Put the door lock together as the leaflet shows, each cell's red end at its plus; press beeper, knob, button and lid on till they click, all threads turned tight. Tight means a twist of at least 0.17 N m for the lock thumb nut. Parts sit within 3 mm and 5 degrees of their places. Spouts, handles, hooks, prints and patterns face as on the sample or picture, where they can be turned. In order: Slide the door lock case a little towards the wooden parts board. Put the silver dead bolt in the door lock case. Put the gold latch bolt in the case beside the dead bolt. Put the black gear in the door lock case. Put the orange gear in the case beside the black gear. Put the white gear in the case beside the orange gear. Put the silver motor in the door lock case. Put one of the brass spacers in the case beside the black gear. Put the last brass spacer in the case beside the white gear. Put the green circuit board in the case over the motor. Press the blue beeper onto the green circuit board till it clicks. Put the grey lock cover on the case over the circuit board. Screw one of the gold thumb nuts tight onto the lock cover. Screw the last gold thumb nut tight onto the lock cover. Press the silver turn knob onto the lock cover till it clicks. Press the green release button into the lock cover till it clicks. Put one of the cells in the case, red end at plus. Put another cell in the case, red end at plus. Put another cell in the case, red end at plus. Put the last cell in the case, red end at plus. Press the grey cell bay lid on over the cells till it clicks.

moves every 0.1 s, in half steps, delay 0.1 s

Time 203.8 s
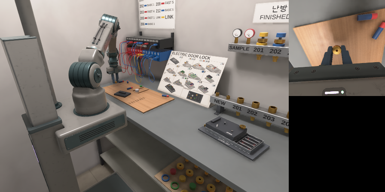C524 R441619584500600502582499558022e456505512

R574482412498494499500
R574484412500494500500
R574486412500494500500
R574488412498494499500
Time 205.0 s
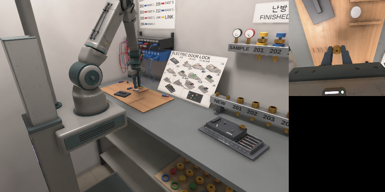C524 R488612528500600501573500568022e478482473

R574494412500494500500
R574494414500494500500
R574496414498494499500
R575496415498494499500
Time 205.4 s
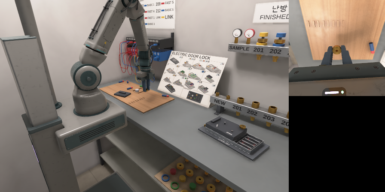C524 R502611512500600501570499571022e482480463

R574496412500494500500
R574496412500494500500
R574496412501494498500e524504436
R575498415499494497500
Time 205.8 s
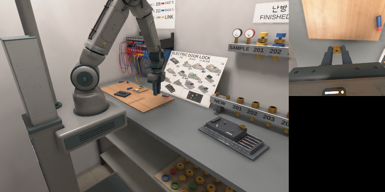C524 R518610493500600501567499574022e487480450

R576498413500494500500
R574498412500494500500
R574498412500494500500
R574500414498494499500
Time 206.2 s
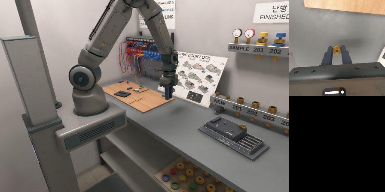C524 R535609472500600501563499578022e493483434

R575500415498494499500
R575500415501494498500
R576502413501494498500
R576504413500494500500
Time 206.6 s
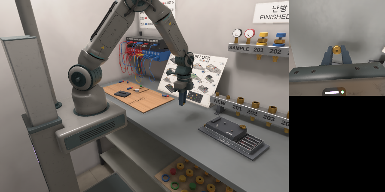C524 R551609454501600501560499580022e498488422

R575504415500494500500
R574504414498494499500
R574506412498494499500
R572510418500494500500
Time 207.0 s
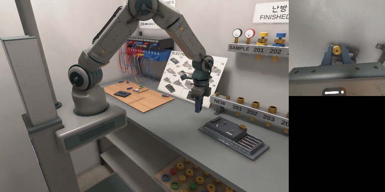C524 R565610438500600501556499583022e502493414

R566514424501496498500
R547518446499496497500
R527518469
R512512487
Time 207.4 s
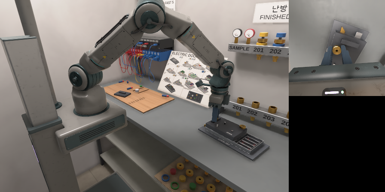C524 R578613422501600501553499585022e507503407

R503504497500500500500
hold
hold
hold
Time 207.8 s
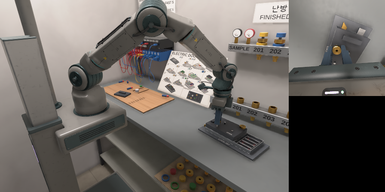C524 R579614420501600500553500585022e508504406

hold
R500500500
R498502499
R498506499
R498510499
R500510500
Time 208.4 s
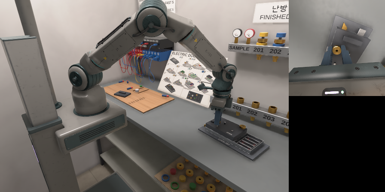C524 R579616420501600500553499585022e509505406

R500512500
R500512500
R500512500
R500508500
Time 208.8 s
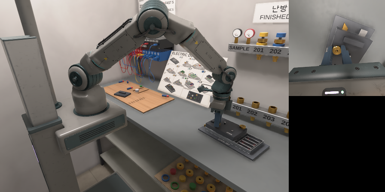C524 R579618420501600500553499585021e510506406

hold
hold
R500504500502544501500
R502504501502588501500
R502504501500610500500
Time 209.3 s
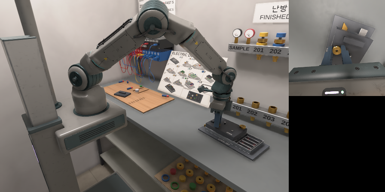C524 R579618420501600501569499572021e510505408

R502504501500614500500
R500506500500616500500
R500506500500616500500
R500506500500614500500
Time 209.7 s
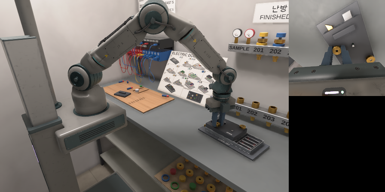C524 R579618420501600501600499499021e511503417

R500506500500614500500
R500506500500614500500
R500506500500614500500
R499506502502614501500
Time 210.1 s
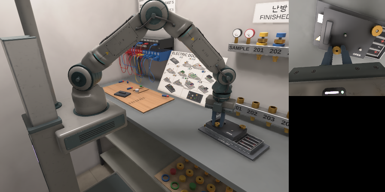C524 R579618420501600500568499427021e512502425

R499506502502616501500
R499506502499616502500
R499506502499614502500
R499506504501614503500
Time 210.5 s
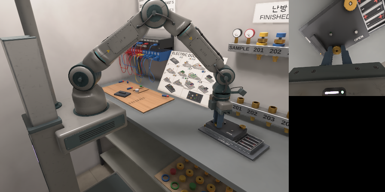C524 R579618420501600500493500400021e513503434

R499506504502614501500
R497506503500614500500
R497506503500614500500
R497506503500614500500
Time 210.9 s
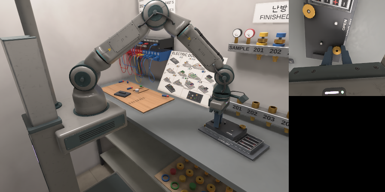C524 R579618420501600500429501429021e514504440

R497508503499616502500
R497508503502616501500
R497508503500614500500
R497508503499614502500
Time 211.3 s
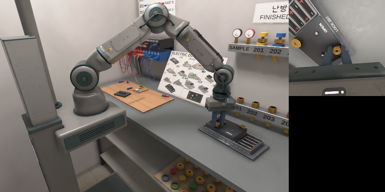C524 R579618420501600500401501514021e515507451

R497508503500608500500
R497506503500570500500
hold
hold
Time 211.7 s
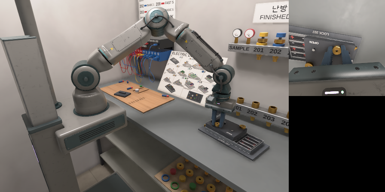C524 R579618420501600500427501568021e515510455

hold
R500500500500500500500
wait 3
R500500500500500500510
R500500500500500500508
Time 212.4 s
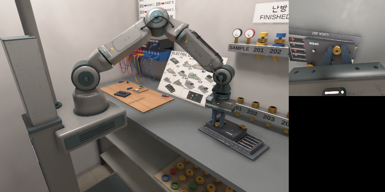C524 R579618420501600500427501568031e515510455

hold
hold
R499496502500492500500
R499488502502468501500
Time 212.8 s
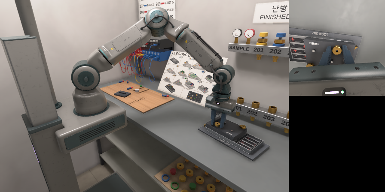C524 R579618420501600500427501568029e515510455

R497484501502440501500
R498488499500414500500
R499496502500396500500
R502500501500388500500
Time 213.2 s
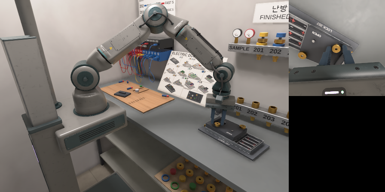C524 R579616421501600500401500516029e514505450

R502500501500388500500
R502498501500388500500
R502498501500388500500
R501500498500388500500
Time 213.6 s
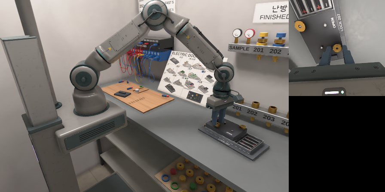C524 R579616421501600500421501439029e513503442

R500498500500388500500
R500498500500388500500
R500500500500388500500
R501500498500388500500
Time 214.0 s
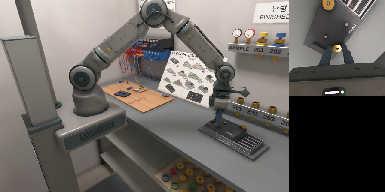C524 R579616421501600500490500400029e512501434

R501500498500388500500
R500500500500388500500
R500500500500388500500
R500500500500388500500
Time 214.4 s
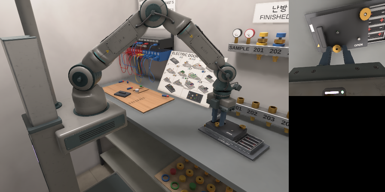C524 R580616420501600500566500425029e511501425

R500500500500388500500
R500500500500388500500
R500504500500394500500
R500514500500404500500
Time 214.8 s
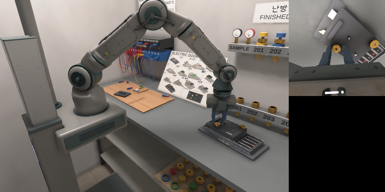C524 R580615420501600500599499486029e510501419

R500520500500426500500
R500512500500460500500
hold
hold
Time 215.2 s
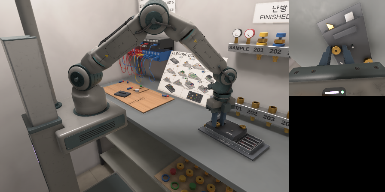C524 R580618420501600500596499530029e511504414

hold
R500500500500500500486
hold
hold
hold
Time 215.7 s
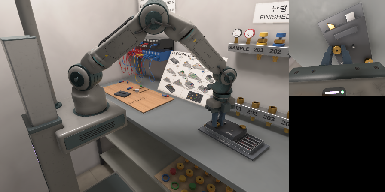C524 R579618420500600500596499529022e511504414

R502500501501518498500
R500502500500560500500
R500504500500596500490
R500504500500612500500
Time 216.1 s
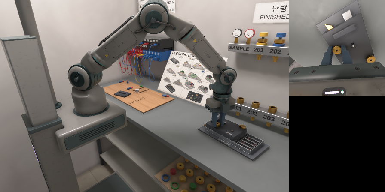C524 R579618420501600500600499502022e511503417

R500504500500616500500
R500504500500616500500
R500504500500616500500
R500504500500618500500
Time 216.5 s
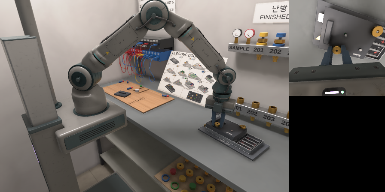C524 R579618420501600501569500428022e512502426

R500504500500618500500
R500504500500618500500
R501504503500616500500
R501504503500616500500
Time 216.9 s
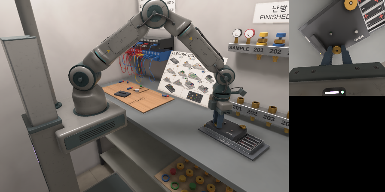C524 R579618420501600500503500400022e513502432

R499506502500618500500
R499506502500618500500
R499506502499616502500
R499506502499616502500
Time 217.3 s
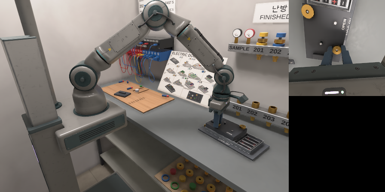C524 R579618421501600500421501439022e514505443

R499508502500618500500
R499508502500618500500
R497508501499618502500
R498508499499618502500
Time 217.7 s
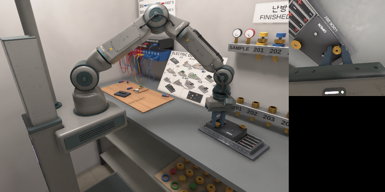C524 R579618421501600500400501508022e515507449

R498506499500600500500
R498506499500556500500
hold
hold
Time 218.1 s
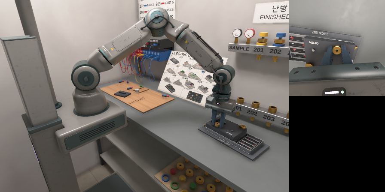C524 R579619421501600500426500568022e515510456

R500500500
hold
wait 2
R500500500500500500510
R500500500500500500507
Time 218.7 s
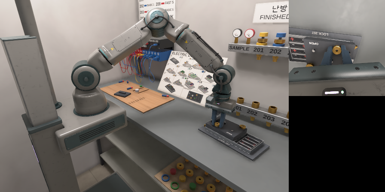C524 R579619421501600500427500568032e515510456

hold
R500494500500486500500
R497486501499460502500
R497484501500430500500
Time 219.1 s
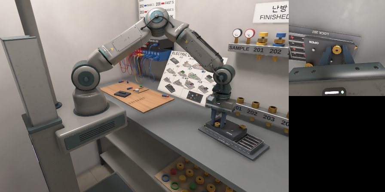C524 R579617421500600500419500558029e515509455

R497492501500406500500
R500498500500394500500
R502498501500390500500
R502498501500388500500
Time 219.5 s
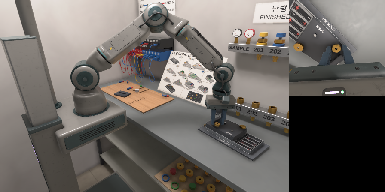C524 R579616421501600500401501490029e514505448

R501498498500388500500
R500498500502388501500
R500500500502388501500
R503500499500388500500
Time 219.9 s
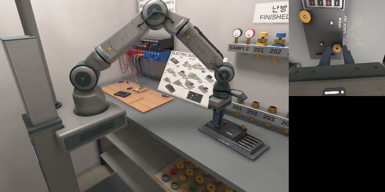C524 R579616421501600501439501420029e513502439

R503500499500388500500
R500500500500388500500
R498500499500388500500
R498500499500388500500
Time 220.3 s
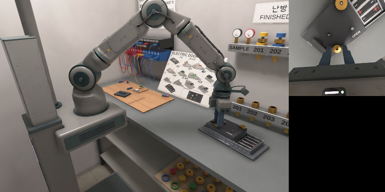C524 R580616420501600500506500400029e512501433

R500500500500388500500
R500500500500388500500
R500500500500388500500
R500500500500388500500
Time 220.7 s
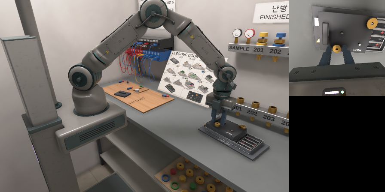C524 R579616420501600500583500444029e511501423

R500500500500388500500
R500506500500396500500
R500516500500408500500
R500518500500436500500
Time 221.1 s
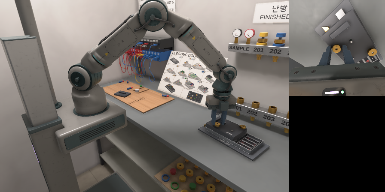C524 R579617420501600500599499516029e511503416

R500508500500470500500
R499502502
hold
R500500500500502500485
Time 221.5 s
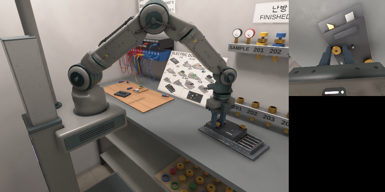C524 R580618420501600500596499529029e511504414

hold
hold
hold
hold
R502500501501528498490
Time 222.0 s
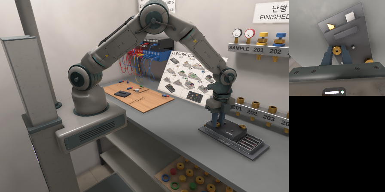C524 R579618420500600500596500529022e511504414

R503502499501570498500
R501504498500602500500
R501504498500614500500
R501504498501618498500
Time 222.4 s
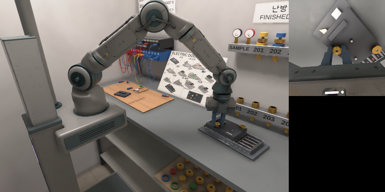C524 R579619420500600501594500467022e512503420

R501504498500618500500
R500504500500618500500
R502504501500618500500
R502504501500618500500
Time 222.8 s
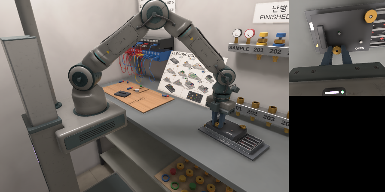C524 R579619420501600501538500407022e513502429

R502504501500616500500
R501504503500616500500
R501504503500618500500
R501504503499618502500
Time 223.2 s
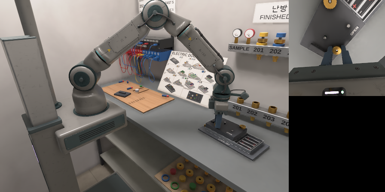C524 R579619420501600500456501410022e514503438

R501504503499616502500
R501506503500616500500
R501506503500618500500
R501506503499618502500
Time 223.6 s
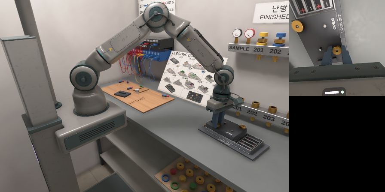C524 R579619420501600500404501473022e515506446

R501506503499618502500
R501506503500618500500
R502506501500616500500
R502506501500588500500
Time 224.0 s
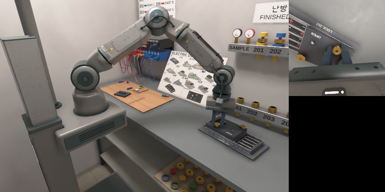C524 R579619421500600500411500545022e515509452

R502506501500544500500
hold
hold
R500500500
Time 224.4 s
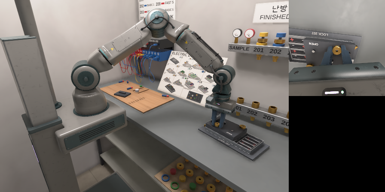C524 R579619421500600500427500569022e516511456

hold
hold
hold
R502500501500500500510
R502500501500500500507
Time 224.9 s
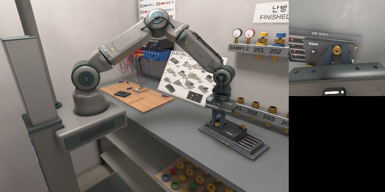C524 R579619421500600500427500569022e516511456

hold
hold
R498500499500498500500
R497492501500478500500
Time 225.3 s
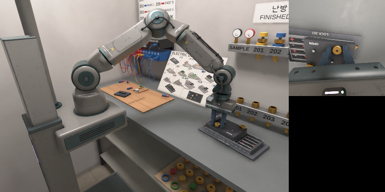C524 R579619421500600500427500569029e516511456

R496482501500452500500
R496484501500422500500
R498492499500400500500
R502498501500388500500
